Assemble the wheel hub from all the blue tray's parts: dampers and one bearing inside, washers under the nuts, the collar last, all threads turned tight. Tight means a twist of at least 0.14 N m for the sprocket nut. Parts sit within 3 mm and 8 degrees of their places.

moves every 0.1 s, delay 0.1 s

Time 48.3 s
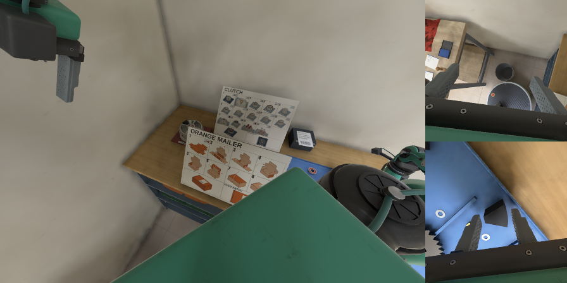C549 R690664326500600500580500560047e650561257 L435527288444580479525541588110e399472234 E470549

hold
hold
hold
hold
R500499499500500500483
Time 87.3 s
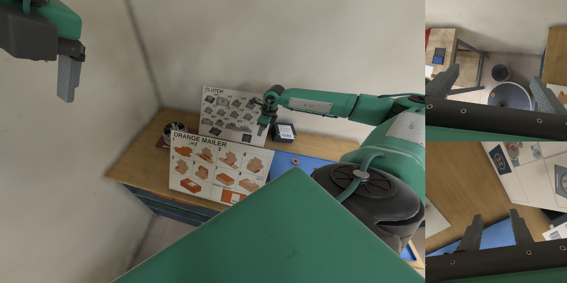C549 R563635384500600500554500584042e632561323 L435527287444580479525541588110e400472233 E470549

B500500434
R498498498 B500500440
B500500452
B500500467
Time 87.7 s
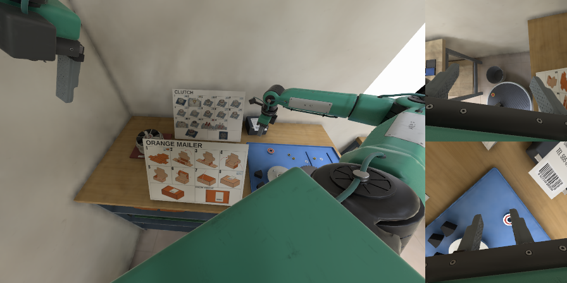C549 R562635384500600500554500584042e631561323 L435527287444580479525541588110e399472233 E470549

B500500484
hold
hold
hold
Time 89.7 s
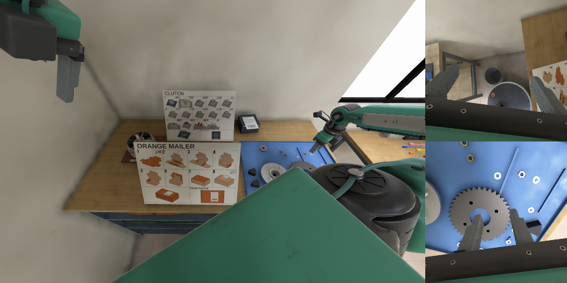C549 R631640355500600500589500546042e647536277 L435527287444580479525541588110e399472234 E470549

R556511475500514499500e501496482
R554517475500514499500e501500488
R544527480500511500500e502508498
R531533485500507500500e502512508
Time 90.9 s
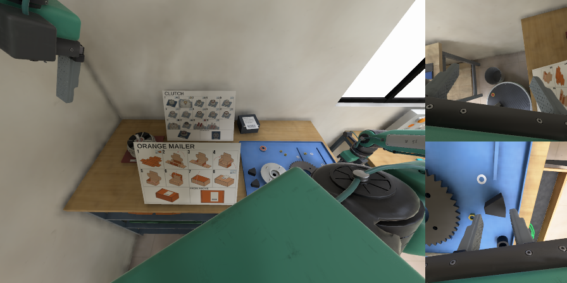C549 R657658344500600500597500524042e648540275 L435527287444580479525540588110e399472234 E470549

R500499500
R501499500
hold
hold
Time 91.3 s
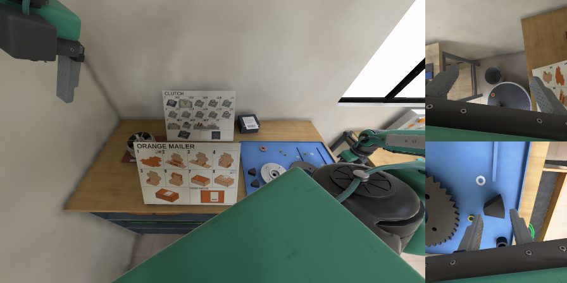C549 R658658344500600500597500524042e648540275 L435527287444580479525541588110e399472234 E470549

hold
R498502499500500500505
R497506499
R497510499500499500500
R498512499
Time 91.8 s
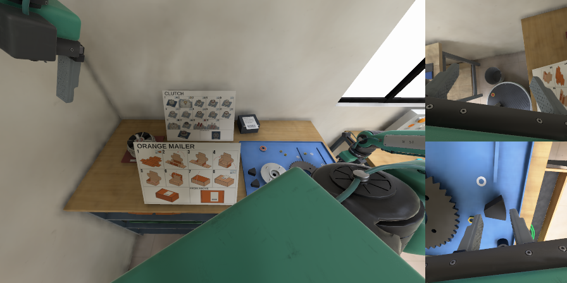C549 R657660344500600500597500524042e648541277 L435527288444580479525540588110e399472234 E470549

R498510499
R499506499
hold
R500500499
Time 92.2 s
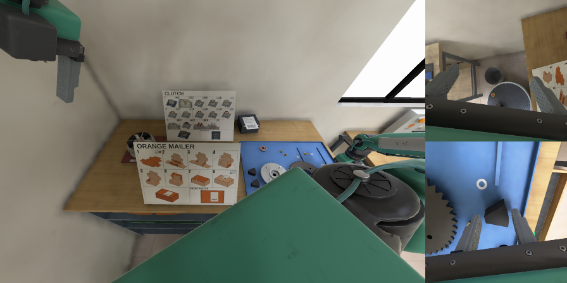C549 R657665344500600500597500525047e648542279 L435527287444580479525541588110e399472234 E470549

hold
hold
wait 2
R499498499501500500483
hold
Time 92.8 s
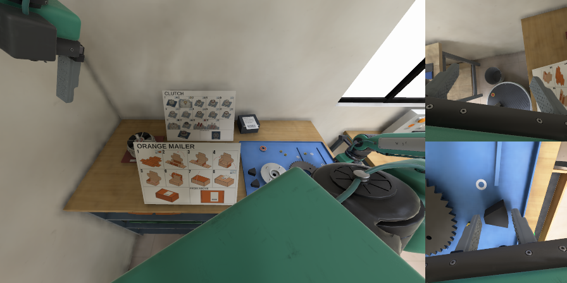C549 R657665345500600500597500525046e648543280 L435527287444580479525541588110e399472234 E470549

R500499498500500500500
R500499498500500500492
R499495499
R499488499
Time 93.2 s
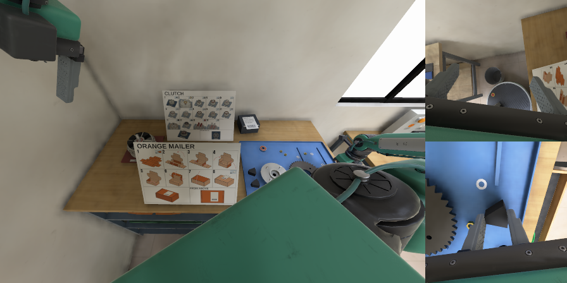C549 R657664345500600500597500525033e648542279 L435527287444580479525541588110e399472234 E470549

R499476499500500500504
R498461499e500488479
R491451500500498500500e499485477
R479448504500495500500e498483481
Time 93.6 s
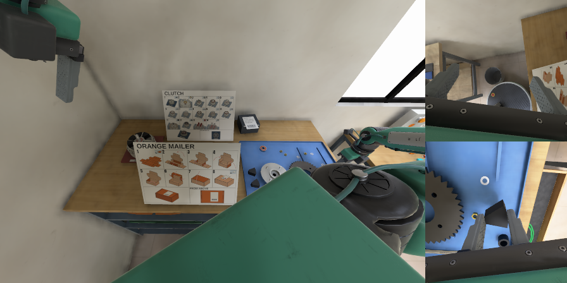C549 R656652345500600500597500525034e648538274 L435526287444580479525541588110e399472233 E470549

R465456509500492500500e498487490
R452471514500491501500
R443485516500491501500
R440494517500491500500
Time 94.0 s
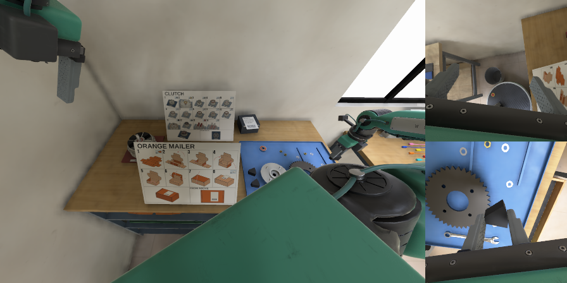C549 R640637350500600500593500536034e647533269 L435527288444580479525540588110e399472234 E470549

R440498517500491500500e499509527
R440498517500491501500e499515530
R439498516500491501500e499517531
R440498516500492500500
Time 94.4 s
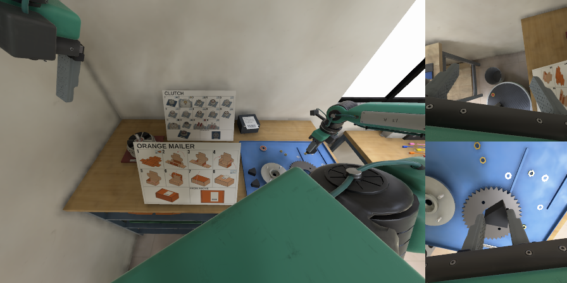C549 R611635358500600500587500550034e647537283 L435527287444580479525541588110e399472234 E470549

R440499516500492500500 L499500498
R440499516500491500500
R443498516500492500500
R447498514500493501500
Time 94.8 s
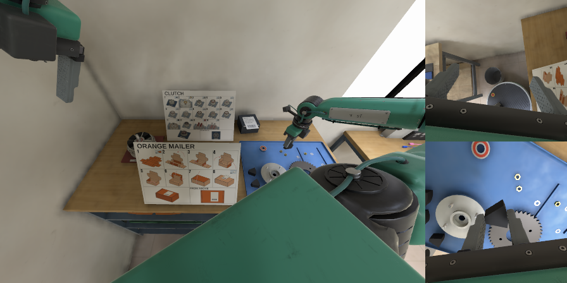C549 R586635365501600500580500560034e643546300 L435527287444580479525541588110e399472234 E470549

R457498511501495501500
R472498506
R485498502
R494499500
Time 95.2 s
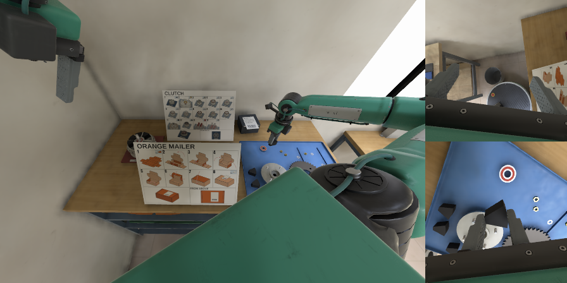C549 R573635369500600500577500564034e640552308 L435527287444580479525541588110e399472233 E470549

hold
hold
hold
B500500504
B500500518
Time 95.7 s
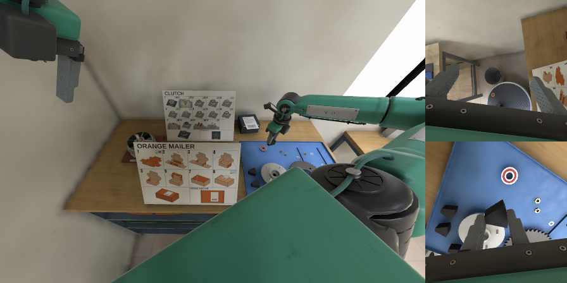C549 R572635369500600500577500564034e640553310 L435527287444580479525540588110e399472233 E470549

B500500536
B500500551
B500500559
B500500558
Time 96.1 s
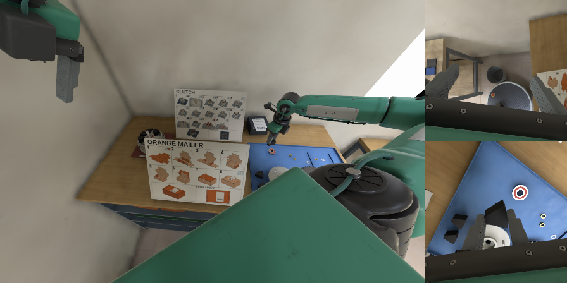C549 R572635369500600500577500564034e639553310 L435527287444580479525541588110e399472233 E470549

B500500550
B500500536
B500500517
hold
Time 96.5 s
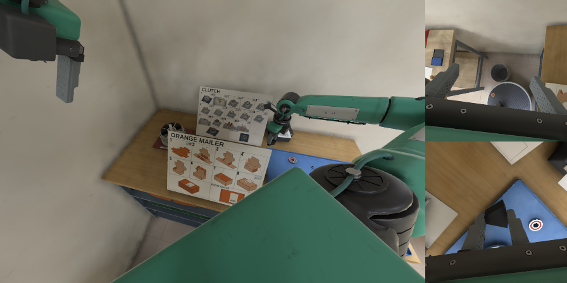C549 R573635369500600500577500564034e640553310 L435527287444580479525540588110e400472233 E470549

hold
hold
hold
hold
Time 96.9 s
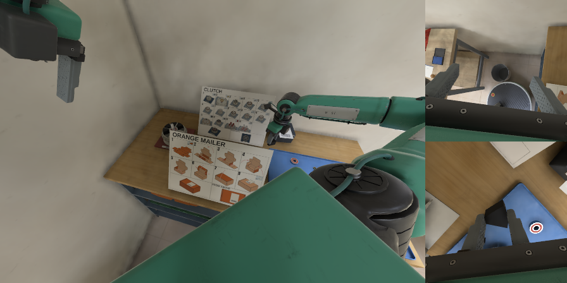C549 R572635369500600500577500563034e639553310 L435527287444580479525541588110e399472233 E470549

hold
hold
hold
R492499496
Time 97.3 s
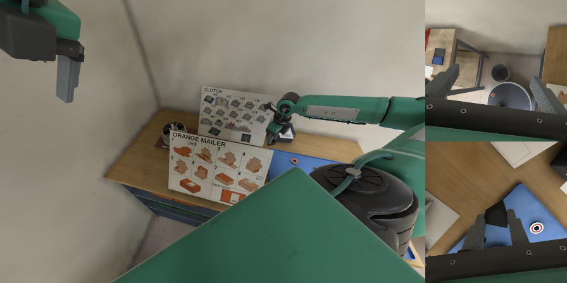C549 R572635369500600500577500564034e640553310 L435527287444580479525541588110e399472234 E470549

R482499495
R466499501500502500500
R452498509500505500500
R443499516500507500500
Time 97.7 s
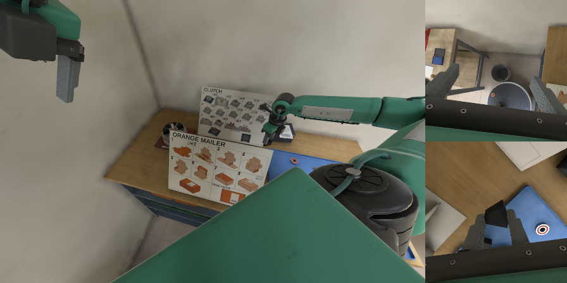C549 R562635370500600500579500562034e634559319 L435527287444580479525540588110e399472234 E470549

R438499520500508500500
R437499520501508500500
R437498519501509500500
R437499519501509500500e448522541
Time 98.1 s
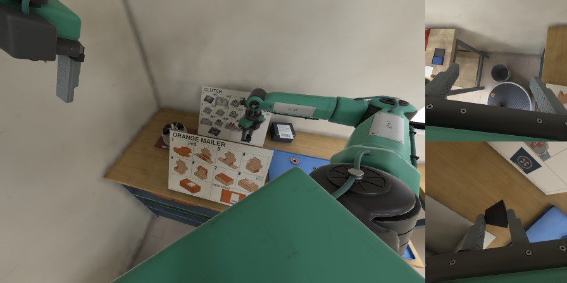C549 R540635376500600500585500553034e622569333 L435527287444580479525541588110e399472233 E470549

R437499520500509500500
R437498520501509500500
R437499520501509500500
R438499520501509500500
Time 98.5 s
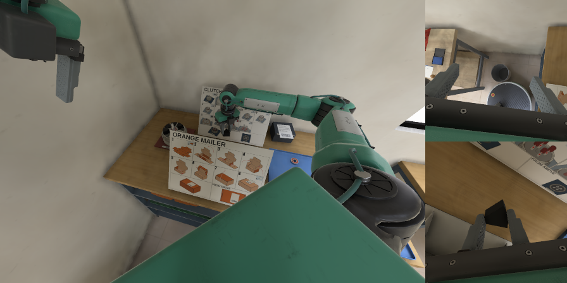C549 R513635386500600500591500541034e599578350 L435527287444580479525540588110e400472233 E470549

R438499520501508500500
R437500520501508500500
R438501520501509501500
R438502520501509501500
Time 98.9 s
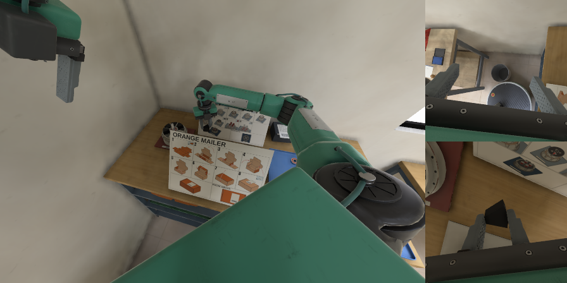C549 R486635394501600500596500529034e572582359 L435527287444580479525540588110e400472233 E470549

R439504520501508500500
R443509519501506500500
R450512517501504501500
R468513511
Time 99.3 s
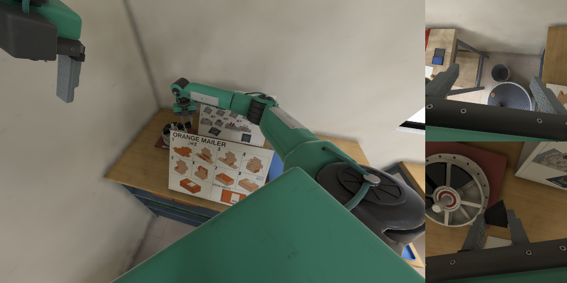C549 R460638403501600499598500518034e543583360 L436527287444580479525540588110e400472233 E470549

R483512505
R496508502
hold
hold
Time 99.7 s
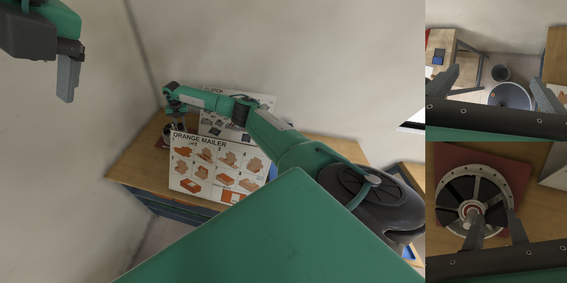C549 R450643406500600500599500516034e531584359 L436527287444580479525540588110e401472233 E470549

hold
hold
Re496488503
Re496480505
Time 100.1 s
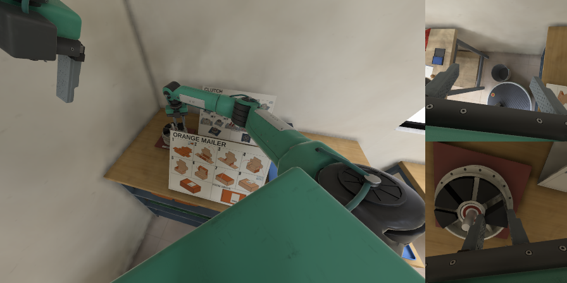C549 R451643407500600500599500516034e531584359 L436527287444580479525540588110e400472233 E470549

Re496478505
Re495479504
Re494479503
Re493479502
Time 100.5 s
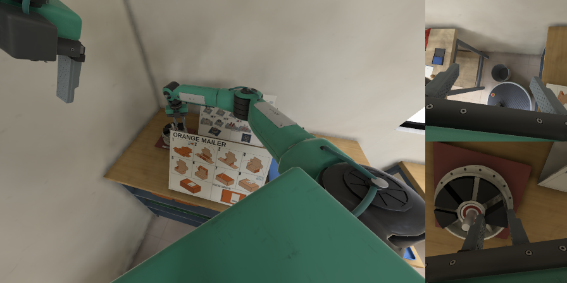C549 R450643406500600500599500516034e531575361 L436527287444580479525540588110e400472233 E470549

R500498499e492479501
Re491479500
hold
Re493494499
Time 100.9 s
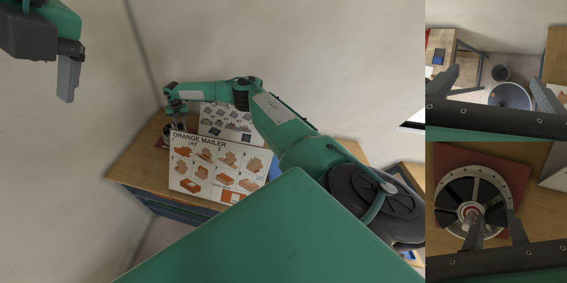C549 R450643407500600500599500516034e530565362 L436527287444580479525541588110e400472233 E470549

hold
hold
hold
R501502499
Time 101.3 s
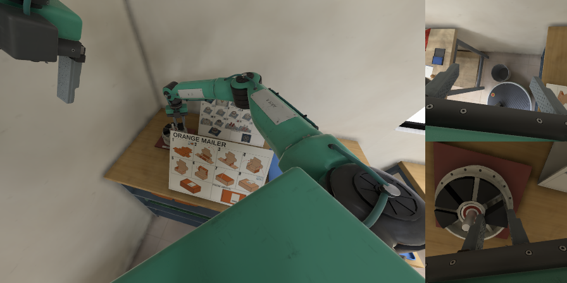C549 R450643407500600500599500516034e529563362 L436527287444580479525540588110e400472233 E470549

R501507499500501500500
R500510498
R500510497
R500510497
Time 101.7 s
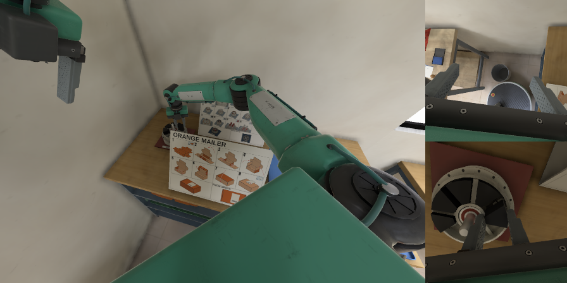C549 R450647406500600500599500516034e529565361 L436527287444580479525540588110e400472233 E470549

R501508498
hold
hold
R500499498
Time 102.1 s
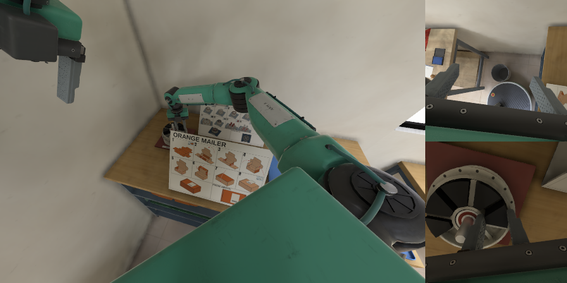C549 R450650406500600500599500516034e528567361 L436527287444580479525540588110e400472233 E470549

hold
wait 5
R500499498500500500510
R500499498500500500508
hold
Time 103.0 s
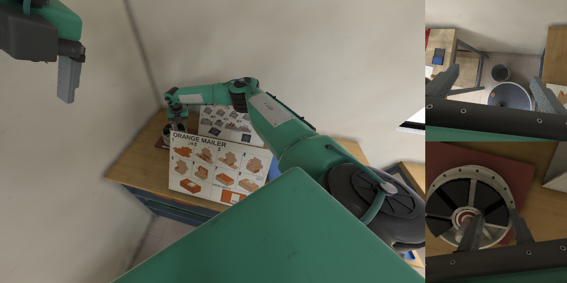C549 R450650406500600500599500516043e528567361 L436527287444580479525540588110e400472233 E470549

hold
hold
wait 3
R501496498 L500498498
R501491498e496494499 L500492498e499495502
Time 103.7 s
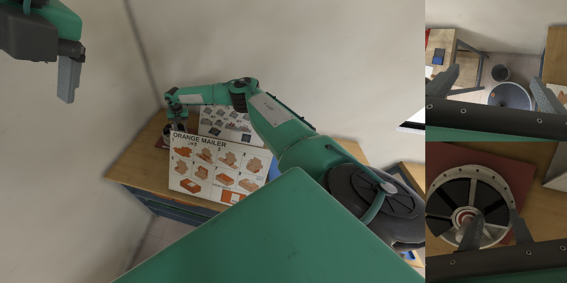C549 R450650406500600500599500516041e528567361 L436527287444580479525540588110e400472233 E470549

R500484499e495487499 L500484498e499487503
R500477499e495481499 L501478498e499481503
R501472499e497478499 L500474498e499480502
R501473499e497479499 L500474498e500480502
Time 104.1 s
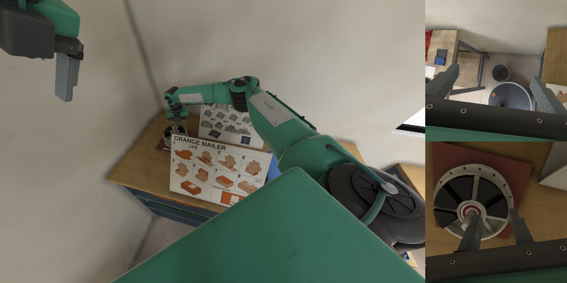C549 R450648406500600500599500516042e529566361 L436525287444580479525540588110e400472233 E470549

R500477499e496482499 L500477499e499481503
R500479498e495483499 L500480499e499481503
R500479499e496482499 L500480499e499481503
R500479499e496482499 L500479498e499481503
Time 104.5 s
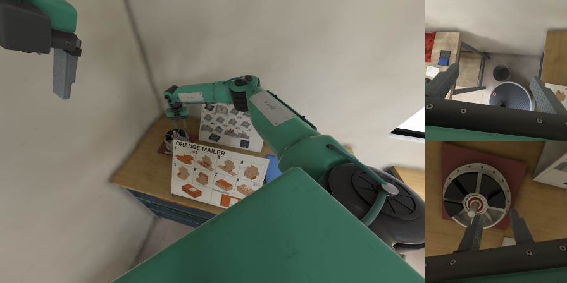C549 R450648406500600500599500516042e528567361 L436525287444580479525540588110e400473233 E470549

R500478499e496481499 L501478498e499480503
R500478498e496482499 L501480498e499480503
R501481498e495483498 L500483498e499480503
R501489498e494489498 L500489498e499485504
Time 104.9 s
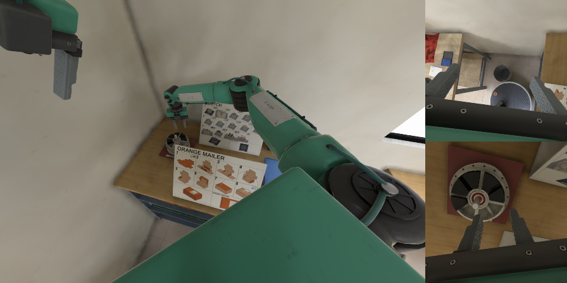C549 R450648406500600500599500516042e528567361 L436525287444580479525540588110e401473233 E470549

Re496497498
hold
hold
R500497499
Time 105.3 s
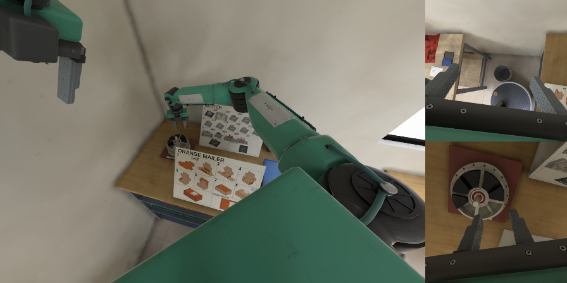C549 R450650406500600500599500516042e528567361 L436527287444580479525541588110e400472233 E470549

hold
R504498497501500500515
R511499496
R524499494500501500500
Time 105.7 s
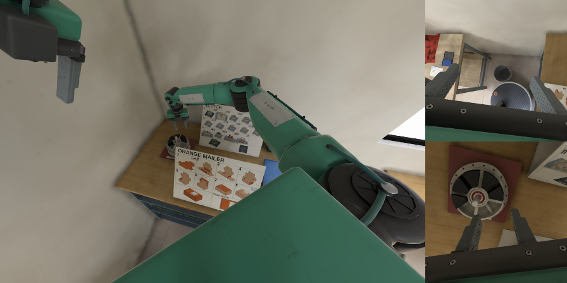C549 R452650406500600500599500516055e529566361 L436527287444580479525540588110e401472233 E470549

R540498490
R553498488500502500500
R561499486500504500500
R564499484499505500500
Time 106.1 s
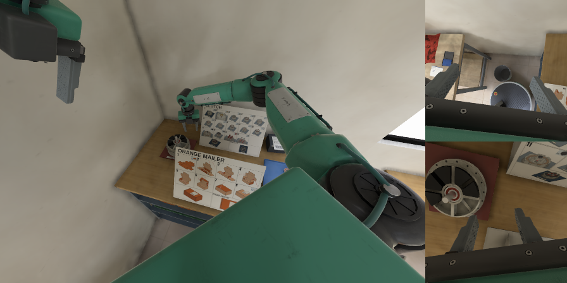C549 R473650401500600501599500512057e553562364 L436527287444580479525540588110e400472233 E470549

R564498484499505500500
R564499484499505499500
R564499484500505499500
R564499484500505500500
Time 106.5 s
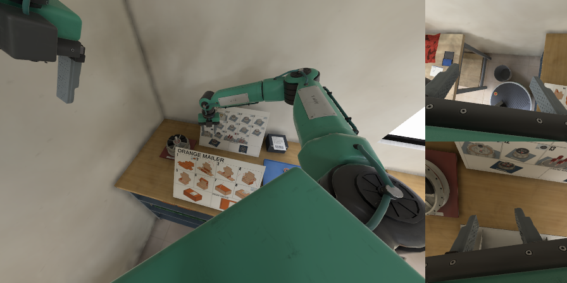C549 R497650396500600500600500506057e573560362 L436527287444580479525541588110e400472233 E470549

R564498484499505500500e554494480
R564498484499505500500
R564498484500504500500
R564499484500504499500
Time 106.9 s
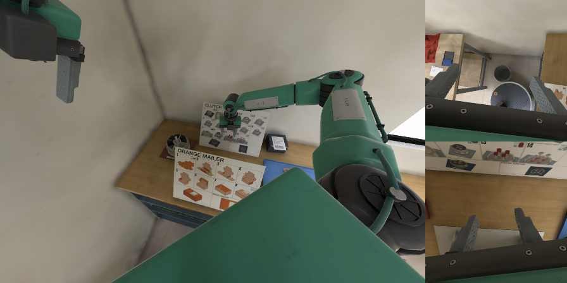C549 R524649390499600500600501498057e598557352 L435527287444580479525541588110e400472233 E470549

R564499484500505499500
R564499484500505499500
R564499484499505500500
R562499485499505500500
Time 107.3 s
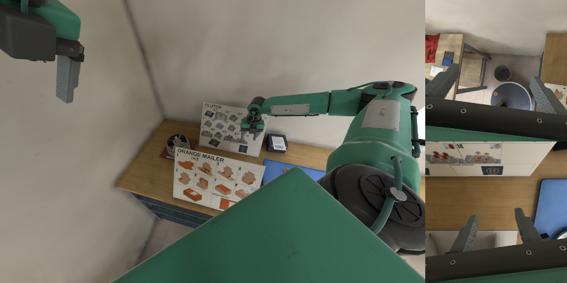C549 R555649383500600500600500491057e625558332 L435527287444580479525541588110e399472233 E470549

R563499484500505500500
R563499484500505499500
R563498485500505499500
R554501479500505500500e522502456
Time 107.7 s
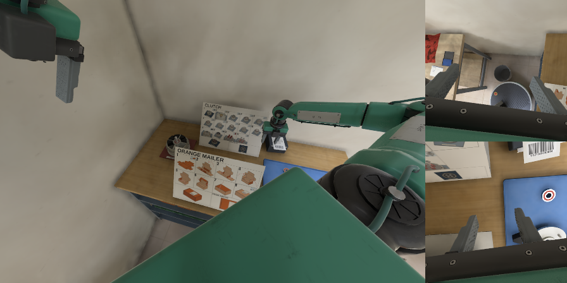C549 R582649378500600500599500483057e639559312 L435527287444580479525541588110e399472233 E470549

R538507466500505500500e520504456
R515512455500504499500e515503464
R494516446500503499500e510500473
R482519442500502500500e506498481
